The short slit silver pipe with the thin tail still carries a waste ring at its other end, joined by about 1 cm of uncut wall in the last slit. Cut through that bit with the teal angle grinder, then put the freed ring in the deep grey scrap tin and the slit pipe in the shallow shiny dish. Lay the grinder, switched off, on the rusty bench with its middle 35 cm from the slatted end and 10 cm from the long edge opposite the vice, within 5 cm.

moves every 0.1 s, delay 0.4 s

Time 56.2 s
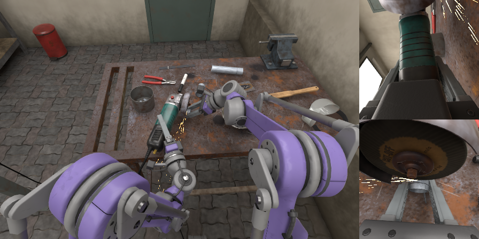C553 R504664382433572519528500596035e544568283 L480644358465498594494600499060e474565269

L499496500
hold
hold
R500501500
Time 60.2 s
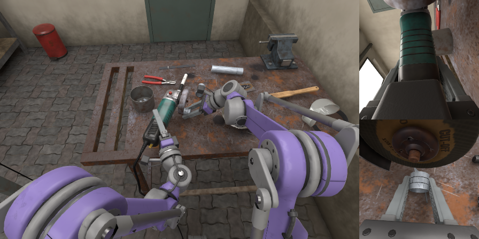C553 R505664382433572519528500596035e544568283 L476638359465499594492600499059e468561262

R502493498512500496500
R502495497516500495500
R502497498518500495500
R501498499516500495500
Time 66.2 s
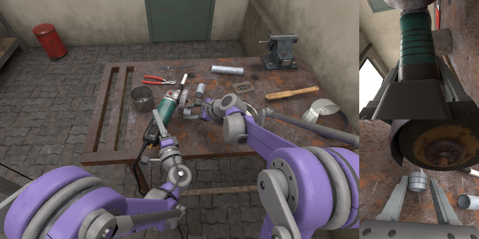C553 R506661382441567546526462589043e543561271 L476638359465499594492600499059e468561261

hold
R500500499499500500500
R500500499493500502500
R500499499486500504500
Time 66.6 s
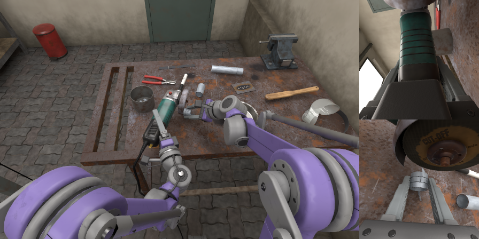C553 R506661382441566546525461589035e543561271 L476638359465499594492600499059e468561262

R500499500483500505500
R500500500482500505500
R500500499482501505500
R500500499482501505500
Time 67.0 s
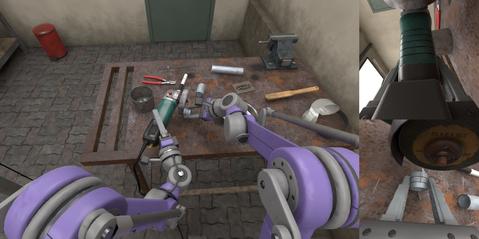C553 R506661382440568541526468591035e543561272 L476638359465499594492600499059e468561262

R500501499482500506500
R500501499483500506500
R500501499483500505500
R500501499482500505500
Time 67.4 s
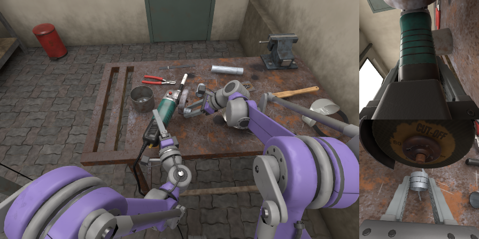C553 R506661382435572522528496596035e544565278 L476638359465499594492600499059e468561261

R500501499483500505500
R500500499485500504510
R500500499491500502507
hold
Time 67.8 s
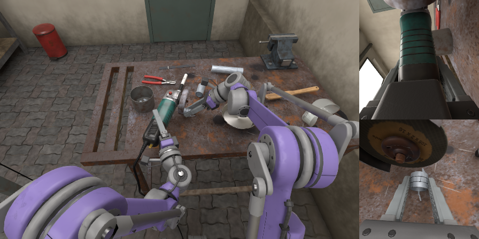C554 R512664382429570503527523593035e551574287 L482641359464499593492600499059e474564262

hold
R499500500502500500504
R499500500508500498500
R500500500514500496500
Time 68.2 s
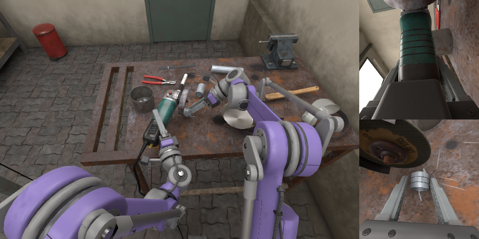C554 R512664382425566491525541588042e552580294 L481641359464499593492600499059e474564261

R500500499517500495500
R499500499518500495500
R499500499518500495500
R500500499518500495500
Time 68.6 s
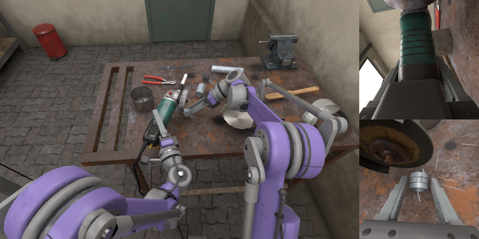C554 R512664382427568496526533591046e551579292 L481641359464499593492600499059e474564261

R500500499518500494500
R500500500516500495500
R499500500510500497500
hold
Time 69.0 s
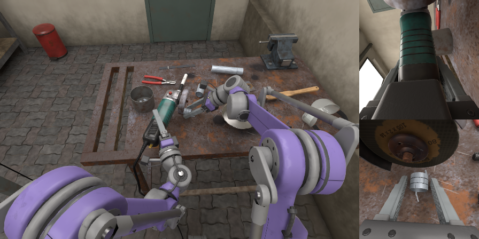C553 R506661382432571515528506596046e544569283 L476638359465499594492600499059e468561262

hold
hold
hold
hold
